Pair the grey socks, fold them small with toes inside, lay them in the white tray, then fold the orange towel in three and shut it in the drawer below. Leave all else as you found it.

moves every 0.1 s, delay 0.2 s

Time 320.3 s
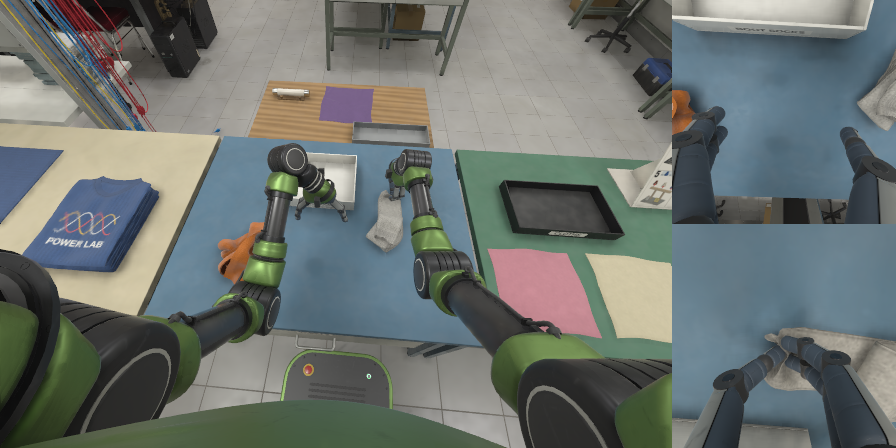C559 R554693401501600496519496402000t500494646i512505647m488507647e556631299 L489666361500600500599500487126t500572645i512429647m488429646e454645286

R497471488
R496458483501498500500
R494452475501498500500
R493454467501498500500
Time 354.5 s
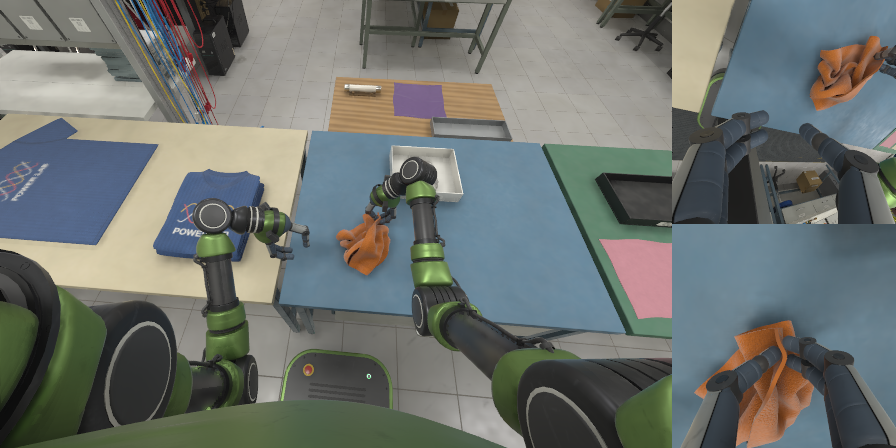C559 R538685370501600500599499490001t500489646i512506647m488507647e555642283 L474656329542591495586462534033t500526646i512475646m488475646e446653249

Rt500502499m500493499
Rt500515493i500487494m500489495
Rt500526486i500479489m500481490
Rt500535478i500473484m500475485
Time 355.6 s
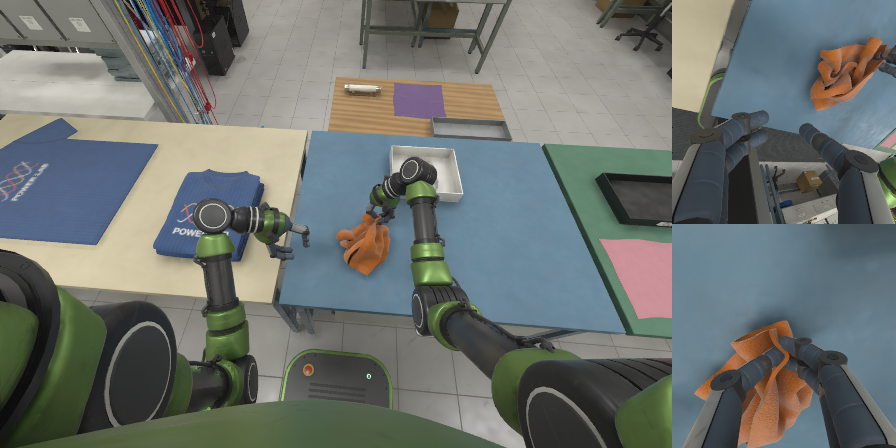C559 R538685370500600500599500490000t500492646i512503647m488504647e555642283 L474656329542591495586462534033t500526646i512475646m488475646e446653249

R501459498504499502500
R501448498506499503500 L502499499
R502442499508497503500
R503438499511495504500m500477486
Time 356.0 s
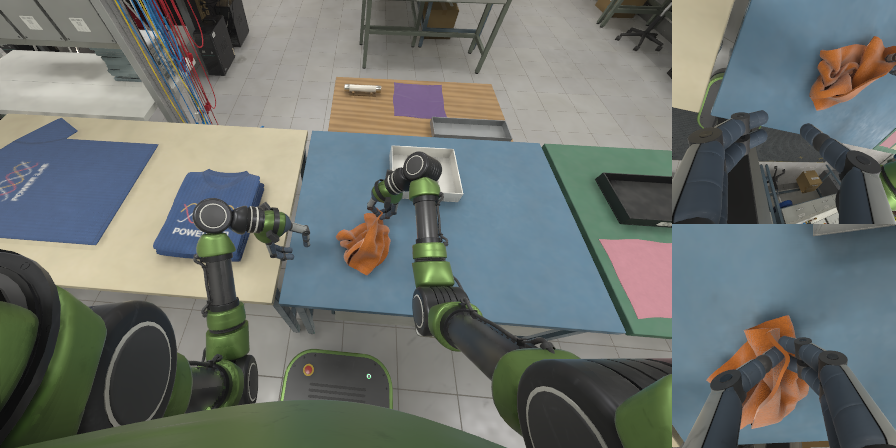C559 R538674370498600504600502491000t500492646i512503647m488504647e556642283 L474656329542591495586462534035t500527645i512474646m488474646e446653249

R505436499514492505500 L501500499
R506434498517491505500
R507433498518490505500t500531480 L502500499
R507433499520490505500
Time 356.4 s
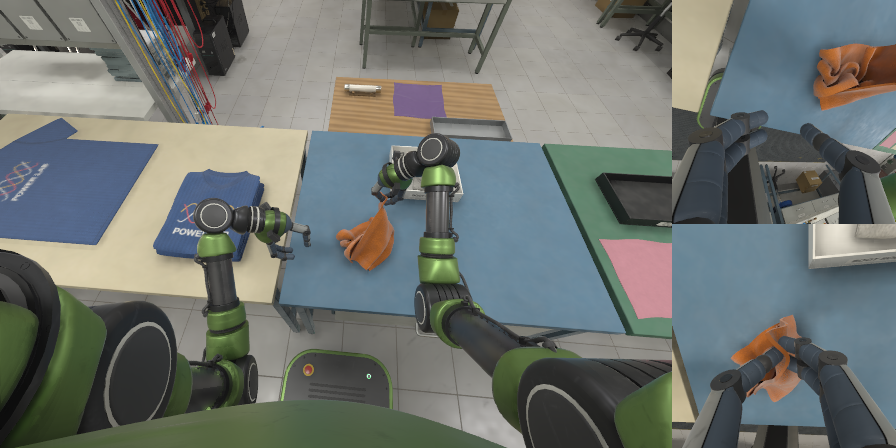C559 R539653371492598518600508498000t500492646i512502647m488503646e558641285 L475656329542591495586462534035t500527646i512474646m488474646e446653249

R507434499521491506500 L502499500
R505437496521492506500
R504443491520493505500 L501499500
R499458480516495504500 L501500499
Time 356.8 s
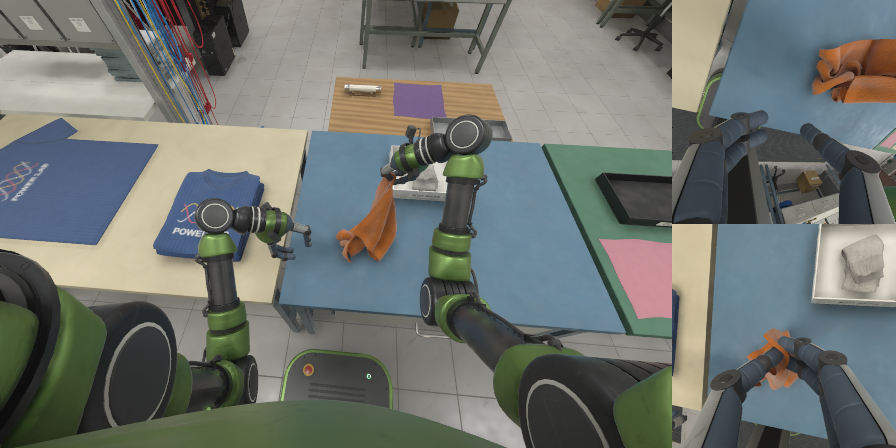C559 R541629371483590540598513512000t500492646i512502646m488503646e561639287 L475656329542591495586462534035t500527646i512474646m488474646e446653250

R493475468511497503500 L501500499
R485494456506498501500i500477486 L501500499
R480507449 L501499499
R477513449500498499500 L501499499
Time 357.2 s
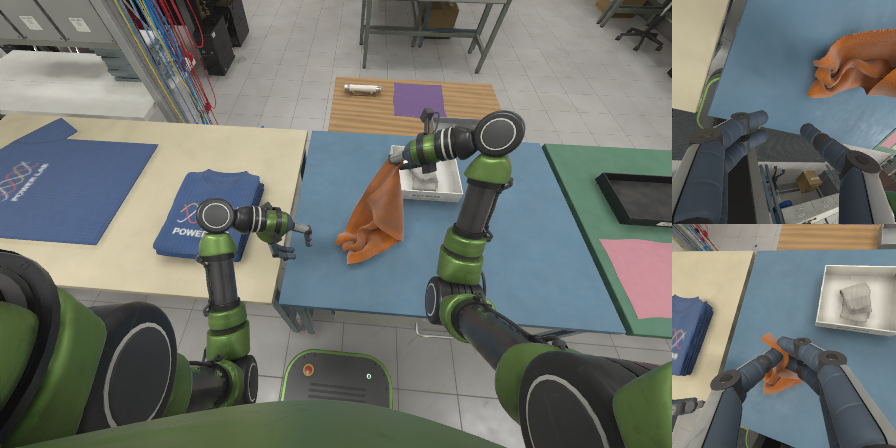C559 R540616364477581555597514520000t500492646i512501646m488503646e562642283 L475657329542591495586462534035t500527646i512474646m488474646e446653249

R475514453500498499500
R473512460500496498500 L501500500
R471510466501494498500 L502500500
R469508472502492497500
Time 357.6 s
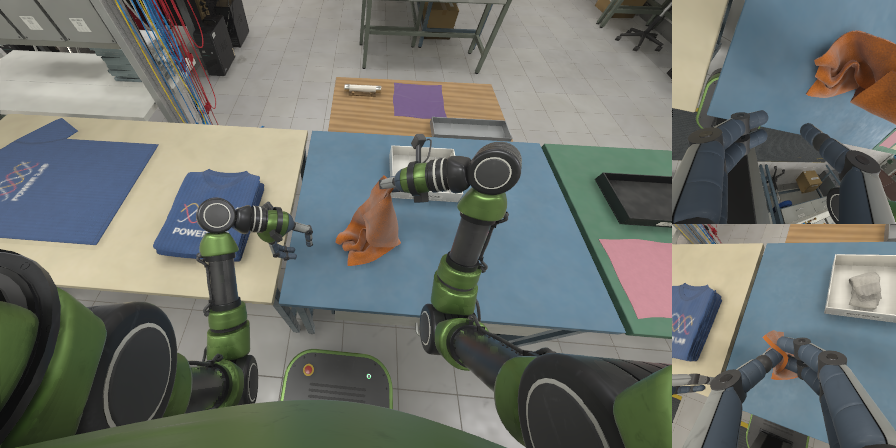C559 R531620346477580555597513523000t500492646i512501646m488503646e558648269 L476656329542591495586462534035t500527646i512474646m488474646e446653250

R469506475503491497500
R469505477503491497500 L501499499
R472504479503491497500
R477504483502492498500
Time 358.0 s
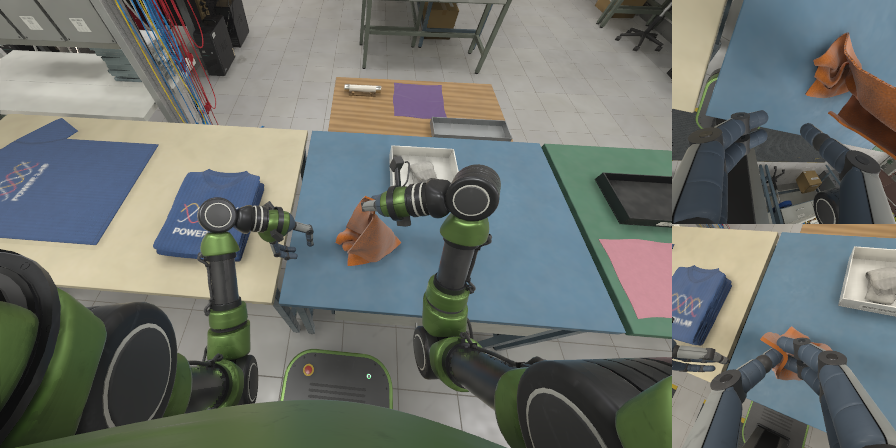C559 R521623338475579555595509531000t500492645i512501646m488503646e554650262 L476657329542591495586462534035t500527646i512474646m488474646e446653250

R484503488500494499500 L501500499
R491501493
R496500496499498501500
hold
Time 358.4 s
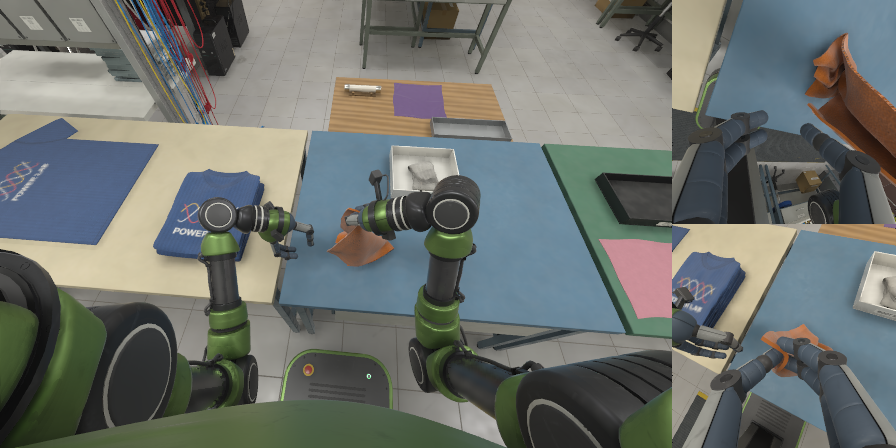C559 R513624333472579554592506539000t500492645i512501646m488503646e553651260 L477657329542591495586462534035t500527646i512474646m488474646e446653250

hold
hold
L500499499
hold
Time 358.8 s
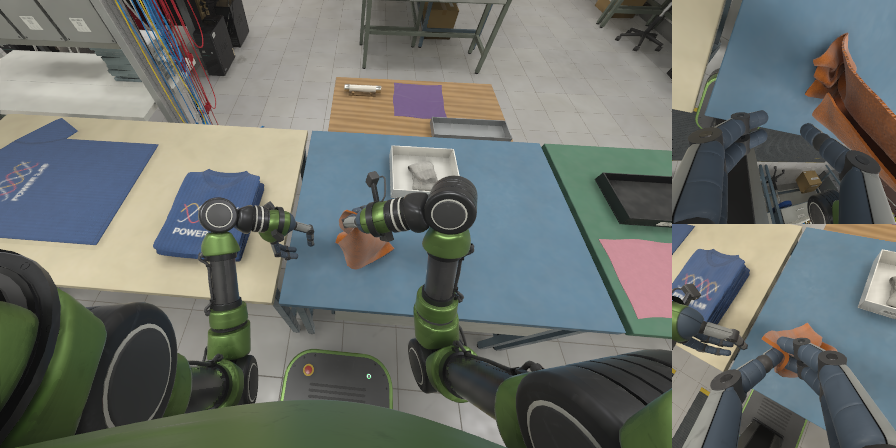C559 R513624332471579553591507540000t500492645i512501646m488503646e553651259 L477657329542591495586462534035t500527646i512474646m488474646e446653250

hold
L501500499
hold
hold
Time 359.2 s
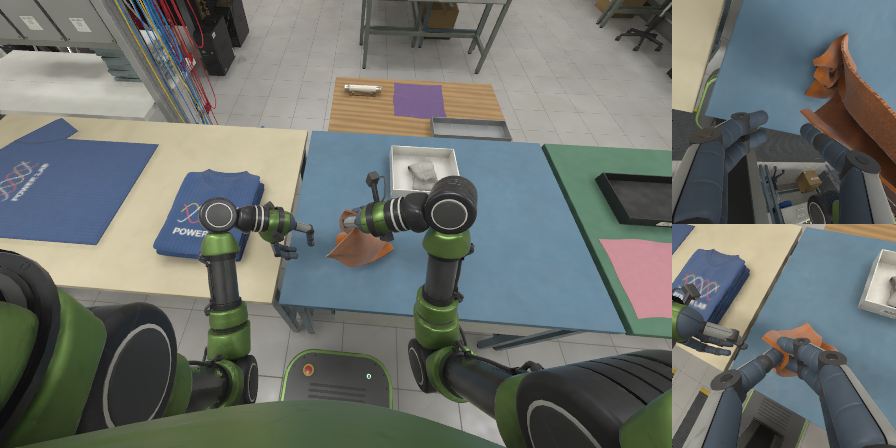C559 R513624332471579553591507540000t500492645i512501646m488503646e553651259 L477657329542591495586462534035t500527646i512474646m488474646e446653250

hold
hold
hold
hold
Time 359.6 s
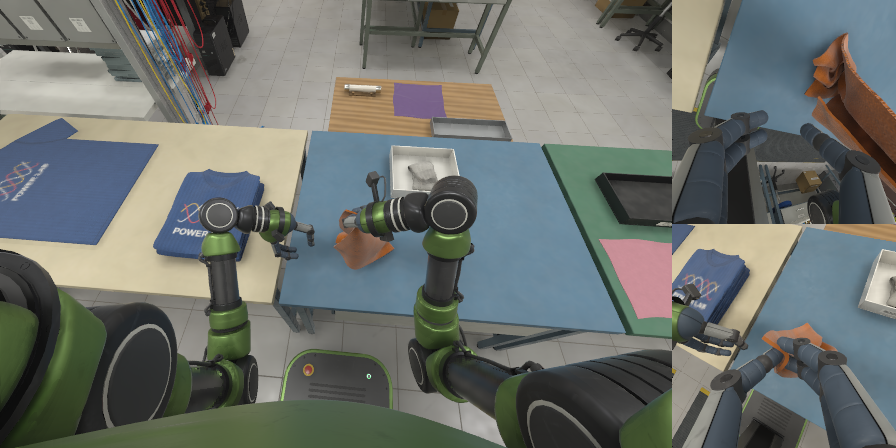C559 R513624332471579553591507540000t500492645i512501646m488503646e553651259 L477657329542591495586462534035t500527646i512474646m488474646e446653250

hold
hold
hold
hold
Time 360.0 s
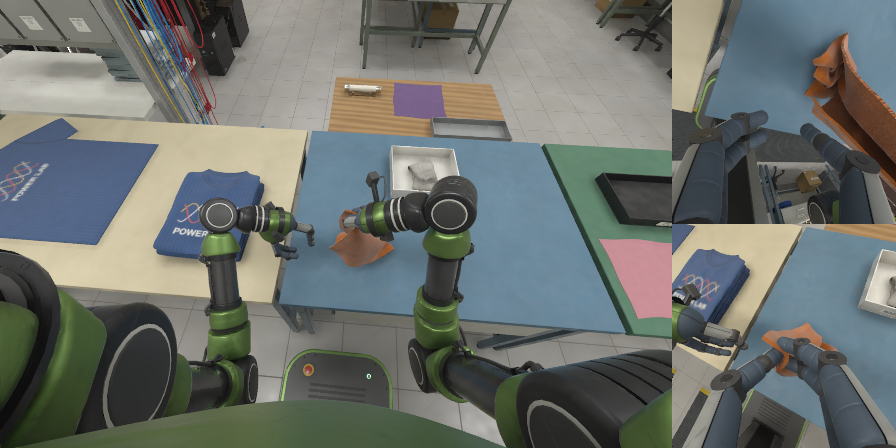C559 R513624332471579553591507540000t500492645i512501646m488503646e553651259 L477657329542591495586462534035t500527646i512474646m488474646e446653250

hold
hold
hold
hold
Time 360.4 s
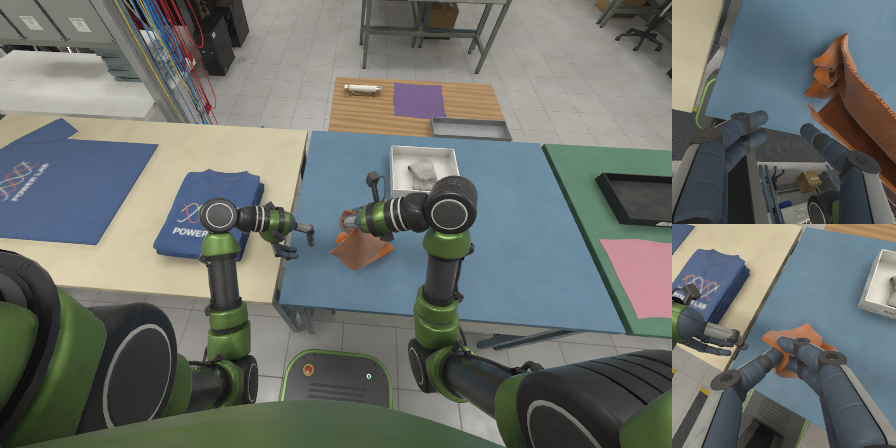C559 R513624332471579553591507540000t500492645i512501646m488503646e553651259 L477657329542591495586462534035t500527646i512474646m488474646e446653250

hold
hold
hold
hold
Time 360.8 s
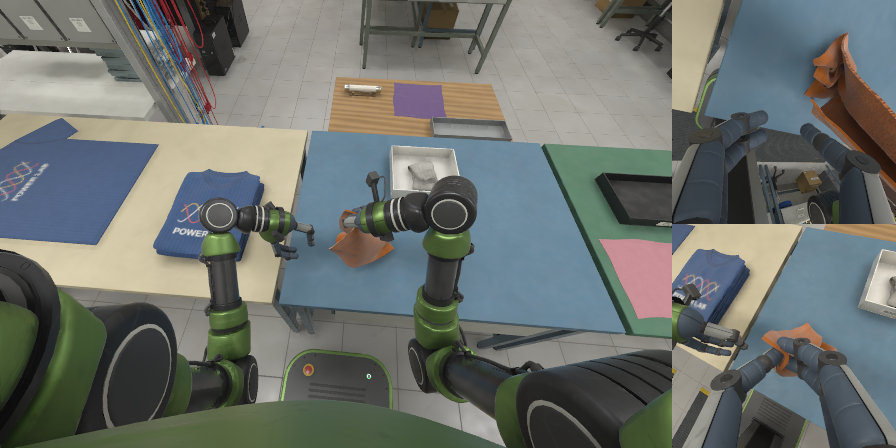C559 R513624332471579553591507540000t500492645i512501646m488503646e553651259 L477657329542591495586462534035t500527646i512474646m488474646e446653250

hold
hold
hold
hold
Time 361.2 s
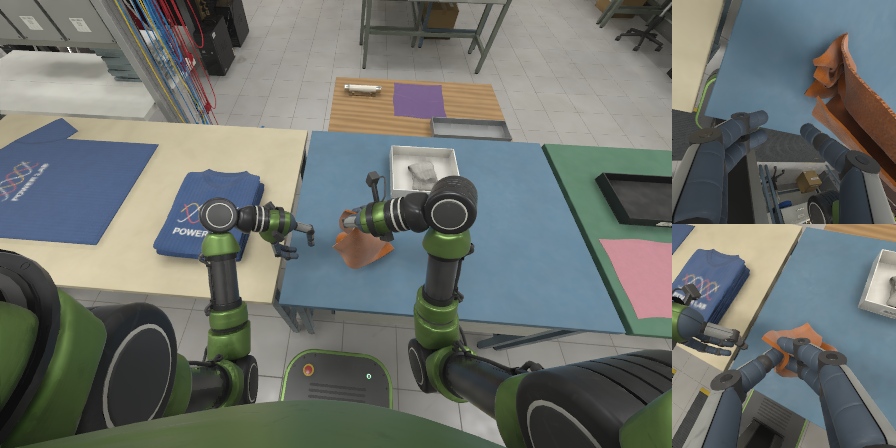C559 R513624332471579553591507540000t500492645i512501646m488503646e553651259 L477657329542591495586462534035t500527646i512474646m488474646e446653250

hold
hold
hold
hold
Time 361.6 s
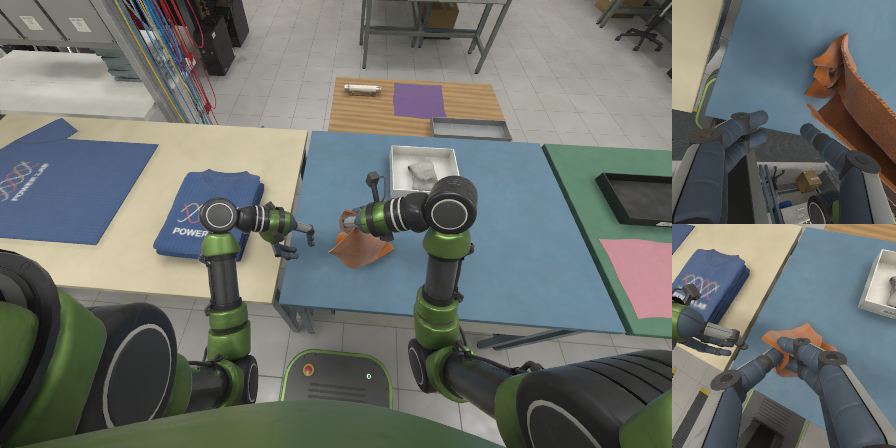C559 R513624332471579553591507540000t500492645i512501646m488503646e553651259 L477657329542591495586462534035t500527646i512474646m488474646e446653250

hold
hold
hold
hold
